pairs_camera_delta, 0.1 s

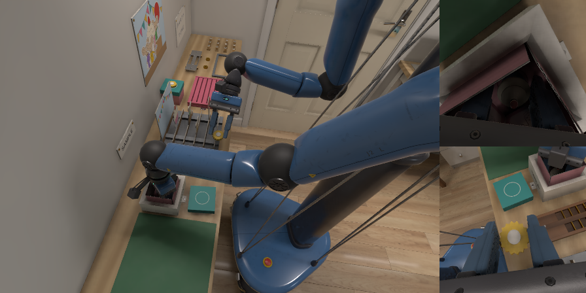R -4 -44 748, -25 97 8, -96 -26 11, 37. L -185 161 771, -8 63 78, -61 -64 46, 44. Base. Camera 724, 7 -63 -78

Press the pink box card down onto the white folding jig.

R: position x=-3 y=+4 z=-1 rotation rx=+0.0 ry=-0.3 rz=-0.4 grip=-1 | L: position x=+0 y=-3 z=-3 grip=+1 | base forward=+0 left=+0 turn_left=+0.0
